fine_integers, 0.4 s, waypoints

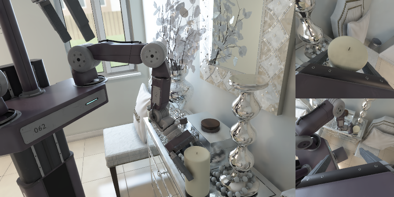R 271 -9 655, 9 32 -94, 98 -21 2, 110. L 523 215 135, 73 -24 -64, -31 -95 0, 110. Camera 698 -363 672, -50 78 -37, 86 51 -10
27095,-866,65498,-22646,-18329,-4077,11000,52281,21501,13522,26978,-4296,12632,11000

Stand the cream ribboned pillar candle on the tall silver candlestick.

27101,-851,65496,-22643,-18330,-4089,11000,52317,21499,13520,26996,-4233,12630,7200
